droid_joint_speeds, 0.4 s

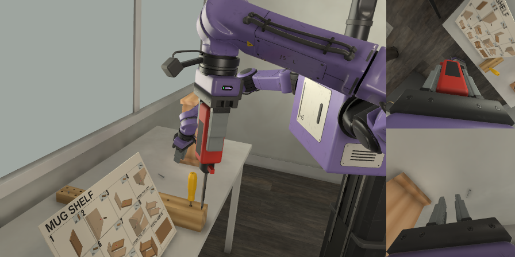R joints 72 62 79 96 34 81 -123, 509 -382 853, 16 -28 -95, 56 81 -15, 24. L joints 144 65 57 101 68 128 3, 461 350 1243, 2 0 -100, 28 -96 1, 46. Torso joints 842. Base. Camera 517 897 1458, -4 -94 -34, -100 2 7

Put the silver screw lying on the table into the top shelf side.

[-0.04, -0.38, 0.21, -0.85, 0.70, -0.01, -0.28, 0.74, 0.00, 0.00, 0.00, 0.00, 0.00, 0.00, 0.00, 0.62, 0.000, 0.000, 0.000, 0.000]
